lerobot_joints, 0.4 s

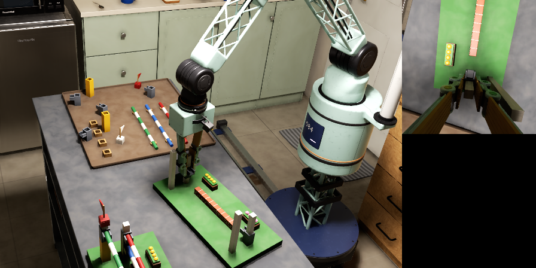R joints -14 42 97 0 41 -88, 815 201 89, -1 0 -100, 98 21 -1, 23. Torso joints 155. Base. Camera 1380 1344 1122, -38 -72 -58, -91 41 9
{"j1.pos": -14.4, "j2.pos": 42.3, "j3.pos": 96.8, "j4.pos": -0.1, "j5.pos": 41.3, "j6.pos": -87.8, "grip.pos": 13, "t1.pos": 154.9, "forward.pos": 0.0, "left.pos": 0.0, "turn_left.pos": 0.0}

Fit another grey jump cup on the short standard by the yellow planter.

{"j1.pos": -14.4, "j2.pos": 43.8, "j3.pos": 97.4, "j4.pos": -0.1, "j5.pos": 39.0, "j6.pos": -87.8, "grip.pos": 21, "t1.pos": 155.0, "forward.pos": 0.0, "left.pos": 0.0, "turn_left.pos": 0.0}
